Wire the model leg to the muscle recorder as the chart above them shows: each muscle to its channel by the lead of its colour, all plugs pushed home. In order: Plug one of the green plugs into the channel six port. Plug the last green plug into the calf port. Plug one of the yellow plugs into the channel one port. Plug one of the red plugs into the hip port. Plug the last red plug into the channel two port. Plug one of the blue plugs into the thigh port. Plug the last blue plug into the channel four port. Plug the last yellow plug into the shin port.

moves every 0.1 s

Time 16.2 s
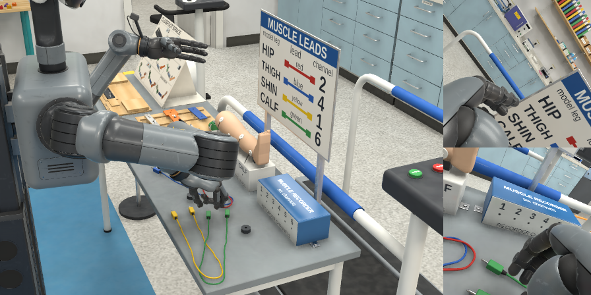C527 R491721595507598519600493500029t517524623i526570624m506570624r487540567e497639511 L476639678578503437439478424096t517513622i529394623m506393625r482393621e372699660

R499522511501497500500
R500519509
R500516507500498500500
R500513504
R500511502
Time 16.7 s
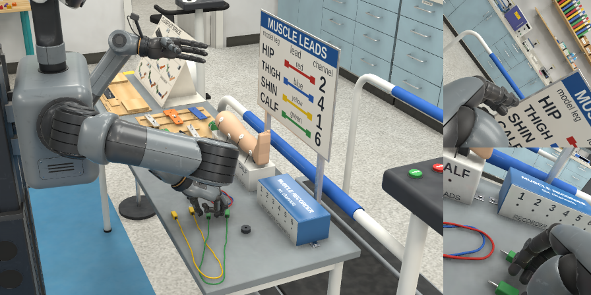C527 R491729599506598520600493503029t517524623i526570624m506570624r487540567e496646516 L476639678578503437439478424096t517513622i529394623m506393625r482393621e372699660

R499507501
R499504500
hold
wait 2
R501502499t500498501
R502502499t500501501i500498500m500497500
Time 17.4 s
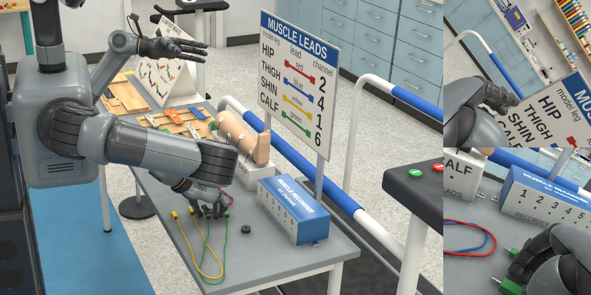C527 R491731599506598520600493503028t517525623i526570624m506570624r487540567e496647516 L476639678578503437439478424096t517513622i529394623m506393625r482393621e372699659

Rt500504500i500496500m500495500
Rt500505500m500495500
Rt500505500i500496500m500495500
Rt500505500i500496500m500495500
Rt500505500i500496500m500495500
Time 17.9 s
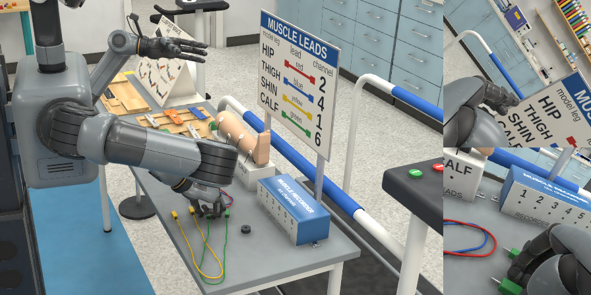C527 R491731599506598520600494503020t517527624i525565624m506563625r487540567e496647516 L476639678578503437439478424096t517513622i529394623m506393625r482393621e372699659

Rt500506499i500496500m500495500
Rt500506499i500496500m500495500
Rt500506500i500496500m500495500
Rt500499500i500496500m500501500
Rt500508498i500497499m500497499
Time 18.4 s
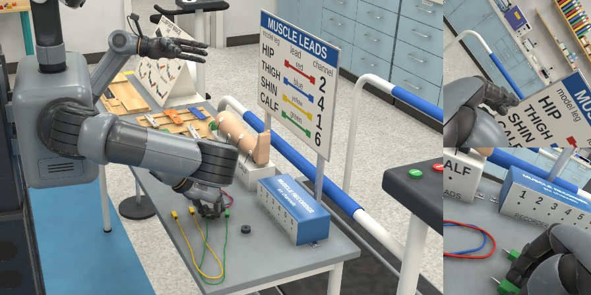C527 R492731599506598520600493503010t517532624i525560625m506557625r487540567e496646516 L476639678578503437439478424096t517513622i529394623m506393625r482393621e372699660

Rt502523491i499490496m500490495r500500497
Rt504536482i499483492m500483491
Rt506538479i498481491m500481489r500500497
Rt506538480i498480491m500480489r500500497
R499500499r500500497
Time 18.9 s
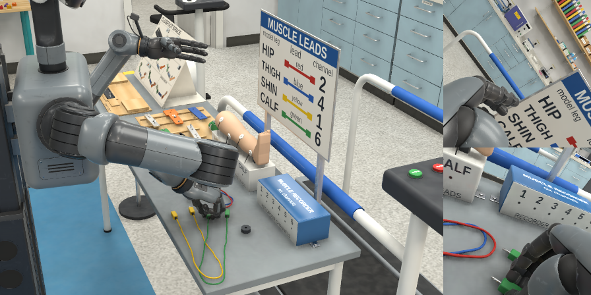C527 R492731599506598520600493503006t517535623i525559624m506557624r487540563e496647516 L476639678578503437439478424096t517513622i529394623m506393625r482393621e372699660

R499496499r500500497
R500491500501501501500t506537480r500500497
R501487499504504501500t505531485i499483493m500483491
R501485497507507502500t504526489i499486495m500486493r500501497
R504480493510510502500
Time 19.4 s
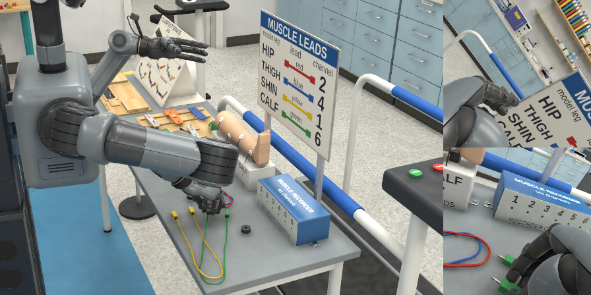C527 R492726599506597525600495497007t517535623i525559624m506557624r487541558e496645513 L476639679578503437439478424096t517513622i529394623m506393625r482393621e372699660

R508476488511512502500
R512477483511513503500r500501499
R515481480511513503500
R517486478511513502500r500501499
R518490476510514502500
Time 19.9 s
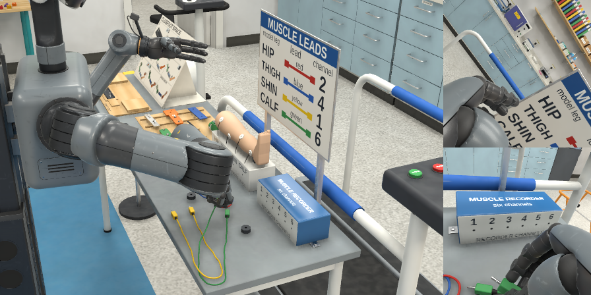C527 R499714590509590543596503473007t517535623i525559625m506557624r487542556e493640497 L476639678578503437439478424096t517513622i529394623m506393625r482393621e372699660

R519493476508514502500r500501500
R520496477507514502500
R520499477506513503500
R522500476505513503500
R522502477504513504500
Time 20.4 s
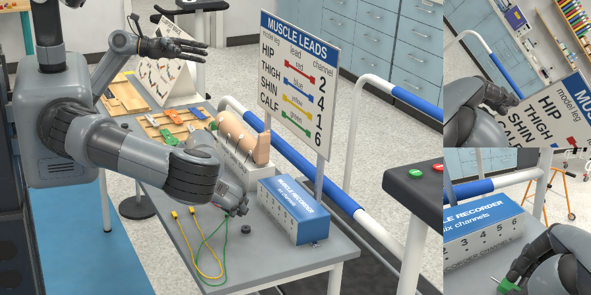C527 R510712578517584551586513450007t517535623i525559625m506557624r486543556e486637484 L476639679578503437439478424096t517513622i529394623m506393625r482393621e372699660

R521505478503513505500
R522507479503513505500
R522509480502513506500
R522512482502513507500
R522515486501512507500
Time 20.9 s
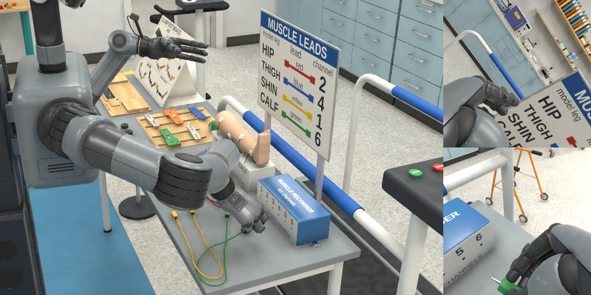C527 R523717567521583551569525432007t517535623i525559625m506557624r486543556e483637480 L476639678578503437439478424096t517513622i529394623m506393625r482393621e372699660

R518516491501511508500
R514515495501511508500
R510512498501509507500t504528487i499484493m500485492
R506509500501507506500t505532485i499482492m500483491
R503505500t505531485
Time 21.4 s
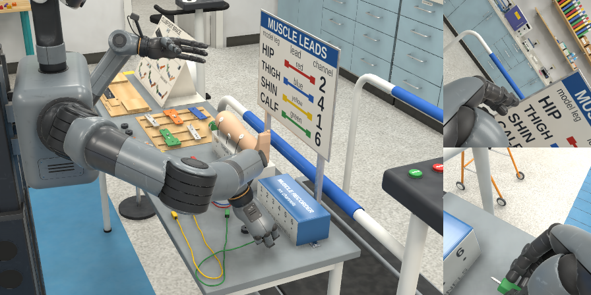C527 R530724564518585549551535421007t517535623i525559624m506557624r486543556e485641483 L476639678578503437439478424096t517513622i529394623m506393625r482393621e372699660

R501502500500501501500t504526489i499486494m500486493
hold
hold
R506499502499500503500
R512497504498500507500
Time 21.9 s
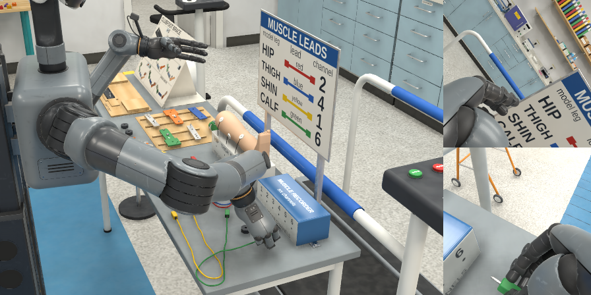C527 R531724564516586548549535420007t517535623i525559624m506557624r486543556e486641484 L476639678578503437439478424096t517513622i529394623m506393625r482393621e372699660

R515496506499499508500
R517496507499499508500
R515497506499500507500t504530486i499484493m500484492
R512498504499500505500t504528487m500485492
R509499503t504532485i499483493m500483491
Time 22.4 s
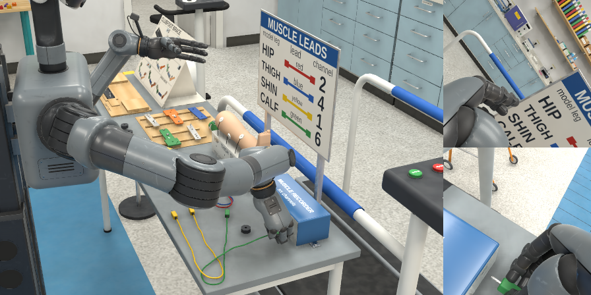C527 R539723568504589546544540420007t517535623i525559624m506557624r486543556e489642491 L476639678578503437439478424096t517513622i529394623m506393625r482393621e372699660

R507500503t503527489i499486495m500486493
R506500503500500500500
R505499502
R504500501t505529487i499485494m500485492
hold
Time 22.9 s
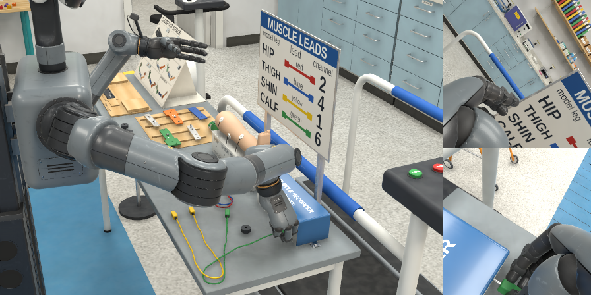C527 R541723569503589546544540420007t516534623i525558624m506557624r486543556e490643493 L476639678578503437439478424096t517513622i529394623m506393625r482393621e372699660

Rt505533485i499483493m500483491
Rt506536481i498481491m500481489
Rt507537480m500480489
R504500502
R507500503
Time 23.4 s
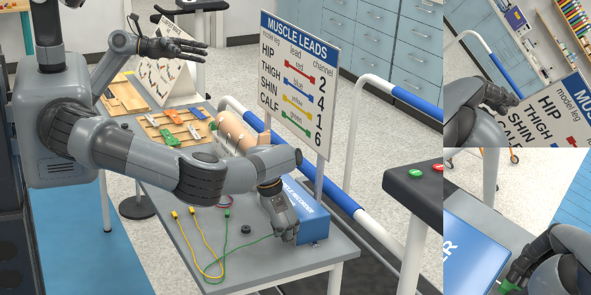C527 R542723569503589546544540420006t517535623i525558624m506557624r486543556e491643493 L476639678578503437439478424096t517513622i529394623m506393625r482393621e372699660

R509500503
R510500503
R510500504
R510501504 L502501501
hold
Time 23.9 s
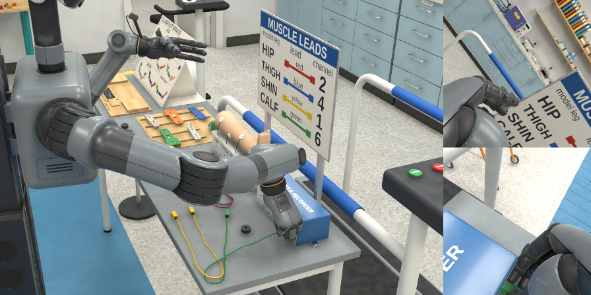C527 R544723570503589545544540419006t516534623i524558624m506556624r486543556e491643495 L476639678578503437439478424096t517513622i529394623m506393625r482393621e372699660

R507501503t507538480m500482490 L502501501
R504501502
R501501501
R499501500
R498501500
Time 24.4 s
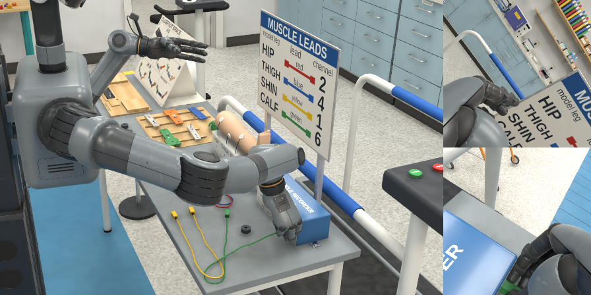C527 R544723570503589546544540420006t516534623i525558624m506557624r486543556e491643494 L476639678578503437439478424096t517513622i529394623m506393625r482393621e372699659

R498501499 L501500500
hold
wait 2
Rt502521492i499490496m500490495
Rt499500500i500499500m500499500
Rt500499500i500501500m500501500
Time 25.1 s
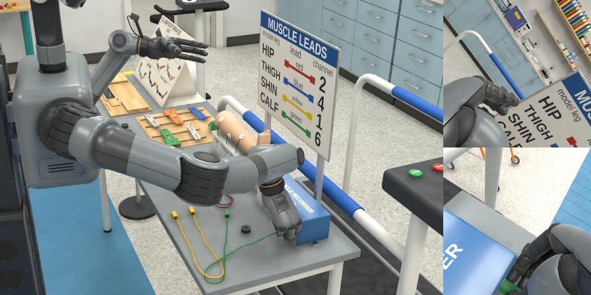C527 R543723570503589546544540420009t517533623i525559624m506557625r486543556e491643494 L476639679578503437439478424096t517513622i529394623m506393625r482393621e372699660

Rt500499500i500501500m500501500
Rt500499500i500502500m500502500
Rt500498500i500503500m500503500
Rt500496500i500505500m500506500r500498504
Rr500497506
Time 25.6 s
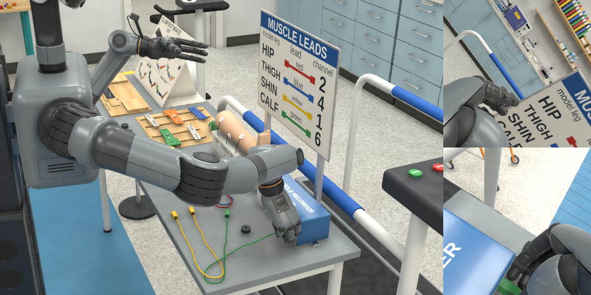C527 R543723569503589546544540420018t517529623i525564624m506562625r487542559e491643494 L476639678578503437439478424096t517513622i529394623m506393625r482393621e372699660

Rt500498500i500502500r500498507
Rr500499506
R500496498t500501500m500501500r500500504
R498490493
R495486491500498499500r500500501
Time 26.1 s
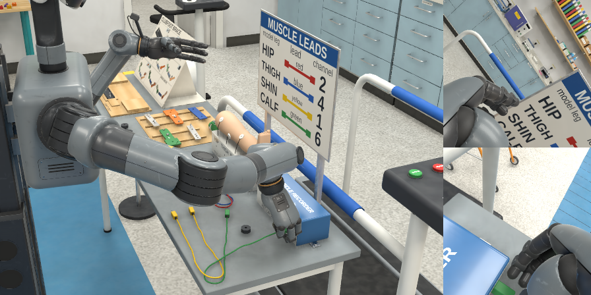C527 R542720567503589546545540420020t517529623i525565624m506565625r487540566e490642492 L476639679578503437439478424096t517513622i529394623m506393625r482393621e372699660

R492484492500495496500r500500501
R487484498500493492500t500499500i500501500
R480485505500490490500
R476488512499488490500t500498500i500502500m500502500
R476492516499488490500
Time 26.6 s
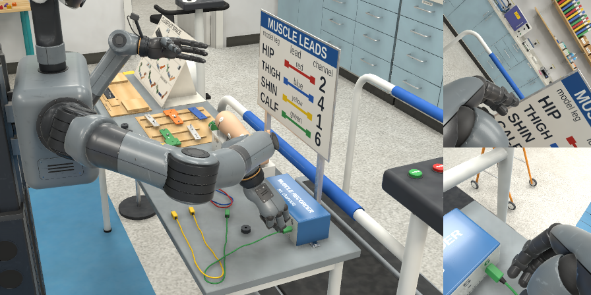C527 R534713568509588547561532428022t517528623i525566624m506566625r487540567e487636485 L476639678578503437439478424096t517513622i529394623m506393625r482393621e372699660

R477496518499488490500t500498500i500502500m500502500e502494502
R477498520499487491500e503498504
R478500521498486493500t500498500i500502500m500502500e504503508
R479501522497486494500e506503509
R479502522497486494500t500498500i500502500m500502500e507502512
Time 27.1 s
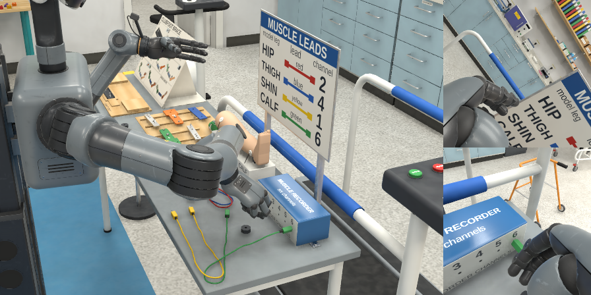C527 R522712579512588547582518445027t517525623i525569624m506569625r487540567e489636488 L476639678578503437439478424096t517513622i529394623m506393625r482393621e372699660

R479504522496486495500
R480506522494485496500
R481506523493485496500
R482508522492486496500
R482510522491485496500
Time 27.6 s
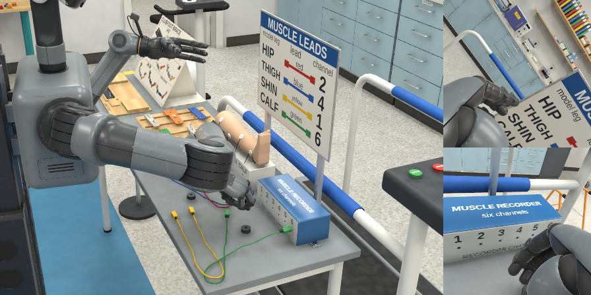C527 R510716592507593537596504472029t517524623i526570624m506570625r487540567e493638498 L476639678578503437439478424096t517513622i529394623m506393625r482393621e372699660

R484512520490485496500
R488513516489486496500
R492513511489487496500
R496511506491489496500
R498507502494493498500
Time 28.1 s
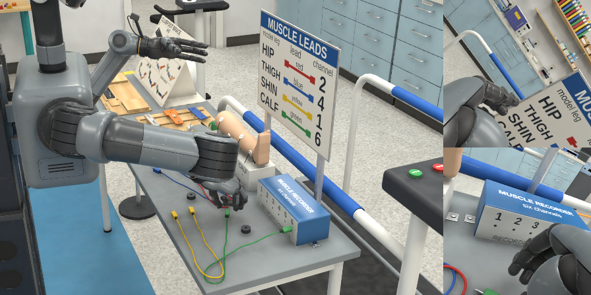C527 R505723598508598521600493496029t517524623i526570624m506570625r487540567e497640511 L476639679578503437439478424096t517513622i529394623m506393625r482393621e372699660

R499503500
hold
hold
R500506503t500505500i500496500m500495500
R500512505
R500514506500499500500t500504500i500496500
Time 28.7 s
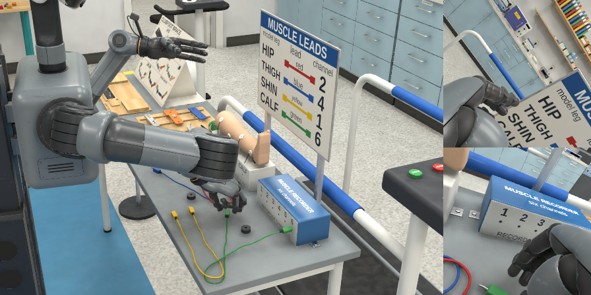C527 R505726599507598520600493497023t517527623i525567624m506566625r487540567e497642513 L476639678578503437439478424096t517513622i529394623m506393625r482393621e372699660

R500513506t501509498i500496499m500496498r500500499
R500510504t499500500i500499500m500500499r500500501
R499507502t500499500m500501500r500500501
R500504500r500500501
R500502500
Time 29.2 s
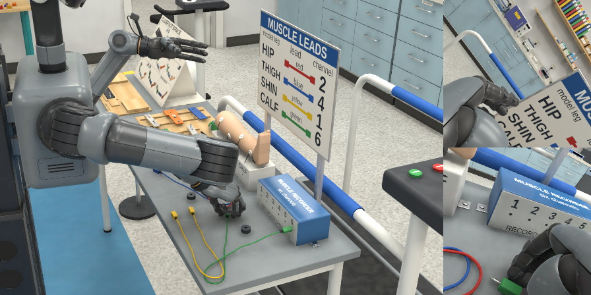C527 R504731601507598520600493498019t517530623i525565624m506565624r487540567e497645516 L476639679578503437439478424096t517513622i529394623m506393625r482393621e372699660

R500502500r500500499
Rt500501500i500498500m500498500
Rt500503500i500496500m500496500
Ri500496500
Ri500496500m500496500
Rt500503501i500496500m500496501
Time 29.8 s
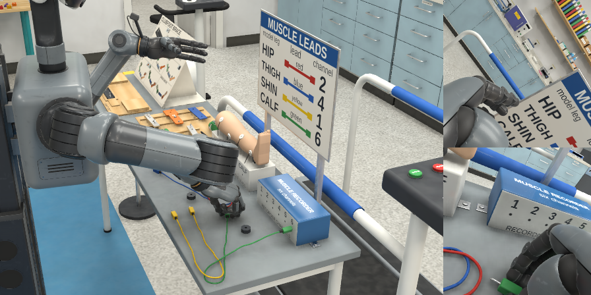C527 R504731601507598520600493497013t517532623i525561624m506562624r487540566e497645516 L476639678578503437439478424096t517513622i529394623m506393625r482393621e372699660

Ri500495500
Rt500499500i500497500m500496500
Rt500508497i500496498m500497498
Rt502523491i499489496m500490495r500500498
Rt505537482i499483492m500485491r500500497
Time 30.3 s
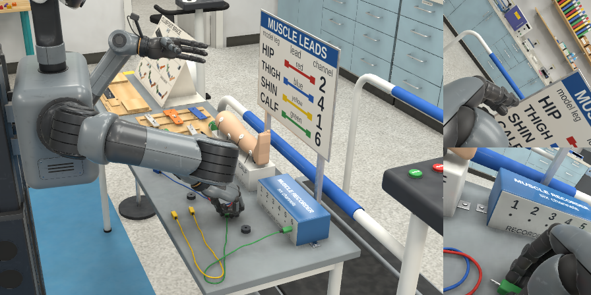C527 R505731601507598520600493497008t517533623i524558624m506558624r487540566e497645516 L476639679578503437439478424096t517513622i529394623m506393625r482393621e372699660

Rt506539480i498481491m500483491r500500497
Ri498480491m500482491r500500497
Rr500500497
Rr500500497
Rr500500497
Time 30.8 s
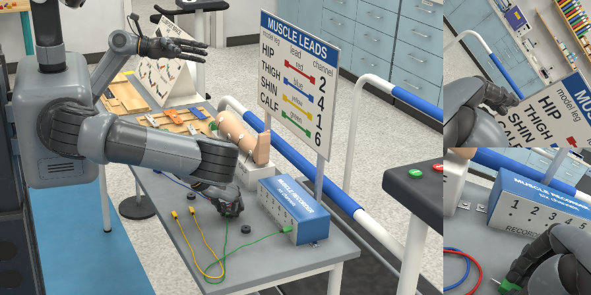C527 R505731601507598520600493497006t517535623i524558624m506558624r487540561e497645516 L476639678578503437439478424096t517513622i529394623m506393625r482393621e372699660

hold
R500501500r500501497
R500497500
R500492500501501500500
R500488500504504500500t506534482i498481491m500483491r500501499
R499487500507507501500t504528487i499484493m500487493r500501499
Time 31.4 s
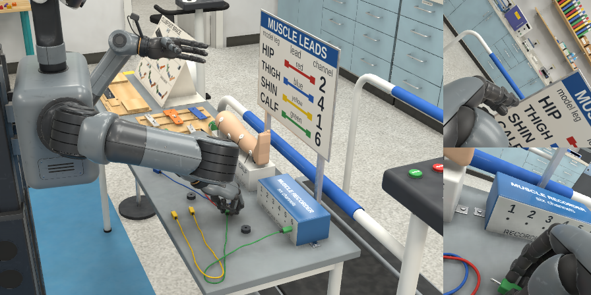C527 R505728602508597522600493495006t517535623i525558624m506558624r487542557e497644515 L476639679578503437439478424096t517513622i529394623m506393625r482393621e372699660

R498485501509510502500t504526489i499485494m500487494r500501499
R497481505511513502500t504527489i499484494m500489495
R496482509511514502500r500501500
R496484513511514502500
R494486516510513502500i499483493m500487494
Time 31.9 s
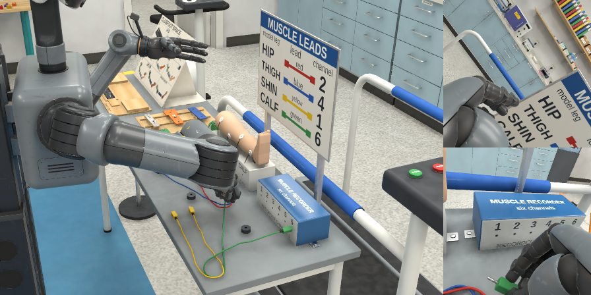C527 R503718606511591539596501471005t516537623i525559625m506556624r486543556e496646514 L476639678578503437439478424096t517513622i529394623m506393625r482393621e372699660

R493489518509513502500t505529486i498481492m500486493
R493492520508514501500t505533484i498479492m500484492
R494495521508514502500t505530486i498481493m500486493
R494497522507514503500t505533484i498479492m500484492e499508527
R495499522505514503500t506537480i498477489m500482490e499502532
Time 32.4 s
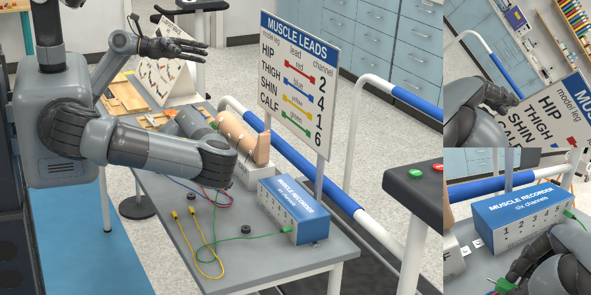C527 R500714616518586548586510450004t516537623i525559625m506556624r486543556e496652526 L476639679578503437439478424096t517513622i529394623m506393625r482393621e372699660

R496501522504513503500t507539479i498476489m500481490e498498533
R496503522504513504500m500481489e497497532
R497506522503513505500e494503530
R499508521502513506500i498476489e493504527
R502510519502512507500e493501525
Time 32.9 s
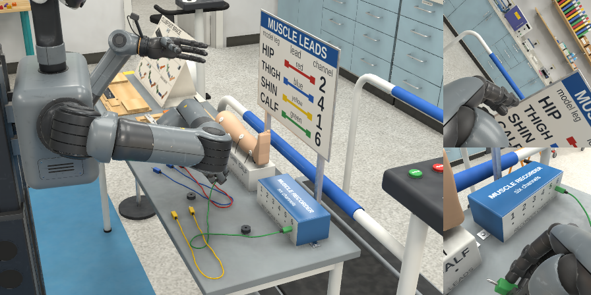C527 R498716628524584549569521431004t515537623i524558625m506556624r486543556e493652543 L476639679578503437439478424096t517513622i529394623m506393625r482393621e372699660

R503512518502512508500e492505522
R504513513502512508500
R505512508502511508500
R505509505501509508500
R504507503501507506500
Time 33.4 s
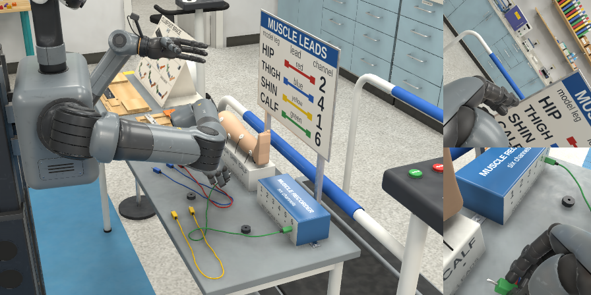C527 R500723635521587546546532417004t515537623i524558625m506556624r486543556e489656551 L476639679578503437439478424096t517513622i529394623m506393625r482393621e372699660

R503504501501504503500t507537481i498477490m500482490
Rt506533484i498479491m500483491
Rt506529487i498481492m500486493
hold
R500499500500500501500
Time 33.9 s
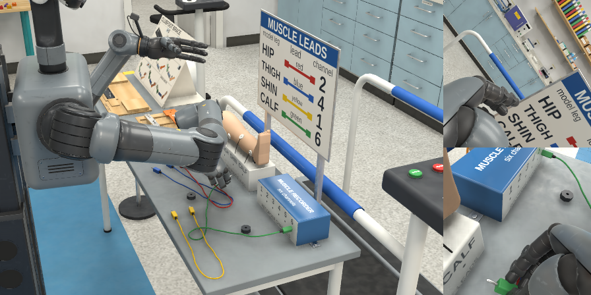C527 R501724636520587546542534416004t515537623i524558626m506556624r486543556e488657551 L476639679578503437439478424096t517513622i529394623m506393625r482393621e372699660

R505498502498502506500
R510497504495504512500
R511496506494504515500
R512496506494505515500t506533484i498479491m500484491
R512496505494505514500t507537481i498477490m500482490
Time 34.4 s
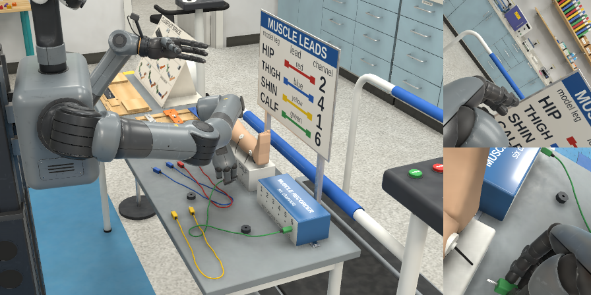C527 R505723638501593536527534410004t515537623i524558625m506556624r486543556e486656558 L476639679578503437439478424096t517513622i529394623m506393625r482393621e372699660

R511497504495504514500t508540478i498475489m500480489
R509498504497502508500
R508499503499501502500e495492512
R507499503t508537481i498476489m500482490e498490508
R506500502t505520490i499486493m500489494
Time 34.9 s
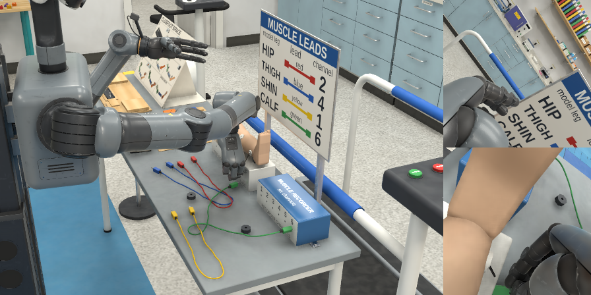C527 R509722640493595532521533408000t516548620i524552624m506551623r486543556e481651566 L476639679578503437439478424096t517513622i529394623m506393625r482393621e372699660

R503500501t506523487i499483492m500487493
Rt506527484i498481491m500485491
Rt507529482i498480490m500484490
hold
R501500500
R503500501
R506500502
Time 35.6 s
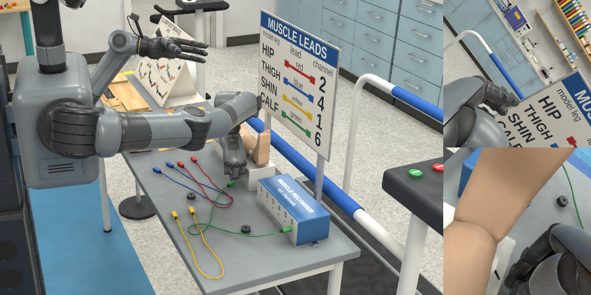C527 R511722640493595532521533408000t516548620i524552624m506550623r486543556e481651567 L476639679578503437439478424096t517513622i529394623m506393625r482393621e372699660

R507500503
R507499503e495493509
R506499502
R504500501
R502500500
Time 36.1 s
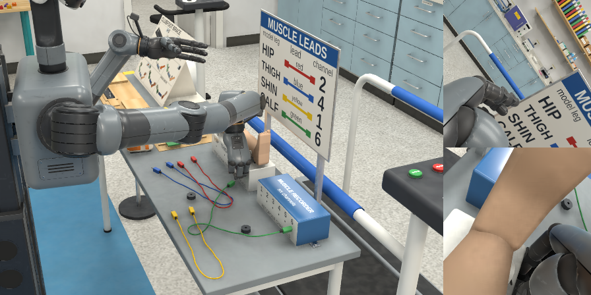C527 R513722642493595532521533408000t516548620i524552624m506550623r486543556e478649571 L476639679578503437439478424096t517513622i529394623m506393625r482393621e372699660

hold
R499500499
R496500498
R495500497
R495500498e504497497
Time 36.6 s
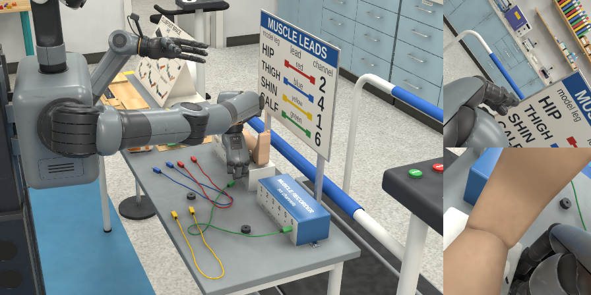C527 R512722641493595532521533408000t516548620i524552624m506550623r486543556e480649569 L476639679578503437439478424096t517513622i529394623m506393625r482393621e372699660

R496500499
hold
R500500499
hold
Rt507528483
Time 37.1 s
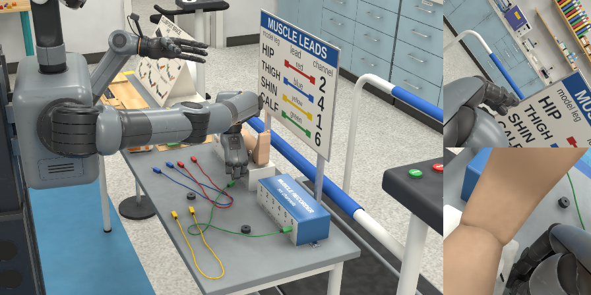C527 R511722641493595532521533408000t516548620i524552624m506550623r486543556e481648569 L476639679578503437439478424096t517513622i529394623m506393625r482393621e372699660

R498499500499497497500t505517491i499489494m500492494r500499502
R496498500498494493500t502495501i501505499m500507500r500497506
R494497500497491490500t501478504i501511500m500516502r500499507
R493498500497489488500t501477504i501514501m500517502r500498507
R493498500497488488500i501512501r500499505
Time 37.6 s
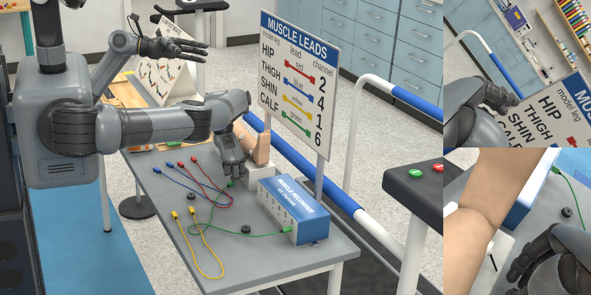C527 R510721641503596528537525411015t517532623i525562624m506564624r487541564e482646567 L476639679578503437439478424096t517513622i529394623m506393625r482393621e372699660

R492499500496487490500
R492500499495487491500i500503500
R493500499495487492500
R493502500494487493500
R494503500493487494500
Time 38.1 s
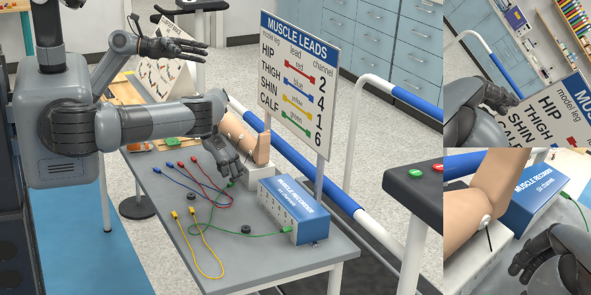C527 R506722640513597522561510421028t517524624i526569625m506569625r487540566e483643568 L476639679578503437439478424096t517513622i529394623m506393625r482393621e372699660

R495503500493487495500e497501504
R496503501492487496500e497506502
R498503501493489497500e498509500
R499503500494491497500
Re499505500
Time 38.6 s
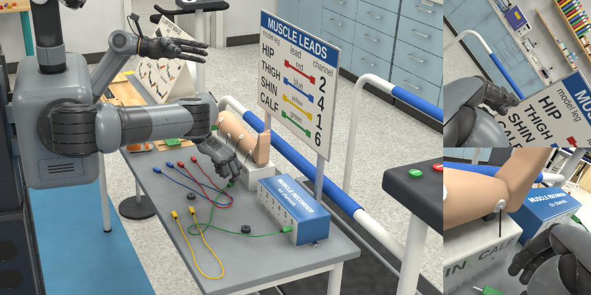C527 R504723640517598512577495437029t517524624i526569625m506569625r487540566e481645569 L476639679578503437439478424096t517513622i529394623m506393625r482393621e372699660

hold
hold
hold
R502506503500498500500t500502500i500498500m500498500
R505512505499497500500t501512497i500495499m500495498r500500499e495510502
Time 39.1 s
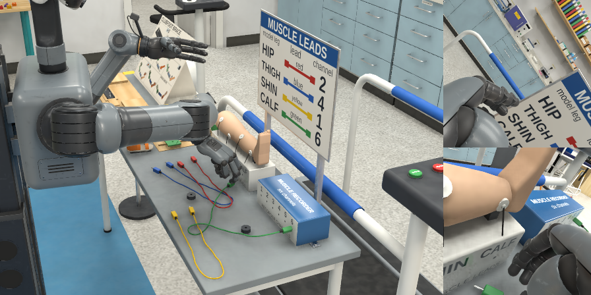C527 R505724640517598512578494438028t517524624i526569625m506569625r487540566e481646569 L476639678578503437439478424096t517513622i529394623m506393625r482393621e372699660

R505513506499497500500t500503500i500498500m500498500r500501500e494514501
R504512505500497501500t500506498i500497499m500497499e495512502
R503510503500497501500t501517495i499491498m500492498r500500498
R502508502t500501500i500499500m500499500r500500501
R500505500t501509497i500495499m500495498r500500499
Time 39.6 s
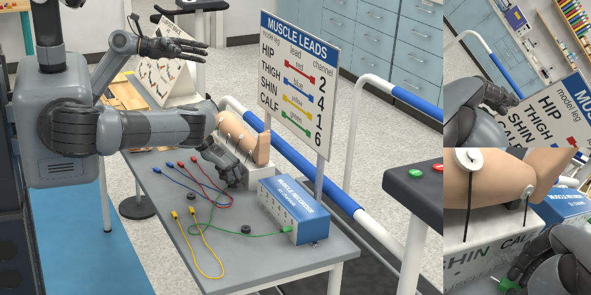C527 R507730643515598511582494442008t517538621i525562623m506563623r487540565e478652570 L476639678578503437439478424096t517513622i529394623m506393625r482393621e372699660

R500504500t499489503i500504502m500503502r500500501
Rt499489503m500503502r500500501
Rt499487503i500503501
Rt500492502
Rt500500501i500495500m500498501
